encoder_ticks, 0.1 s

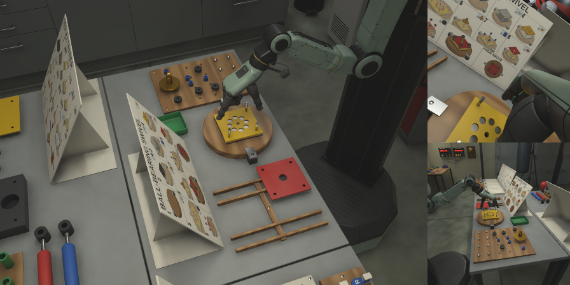R joints 34 -1 121 5 -84 -1, 489 -229 97, 3 6 -100, 86 -51 0, 83, tips 19 -13 147, 20 125 148, 8 53 91, -14 48 83. Torso joints 710. Base. Camera 1275 382 1071, -49 -45 -75, -67 75 -2
2440,2040,3425,2109,1096,2033,83,19,-13,147,20,125,148,8,53,91,-14,48,83,710,0,0,2048

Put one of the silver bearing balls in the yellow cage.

2441,2040,3424,2110,1096,2031,81,19,-9,148,20,124,149,8,52,90,-13,48,80,710,0,0,2048
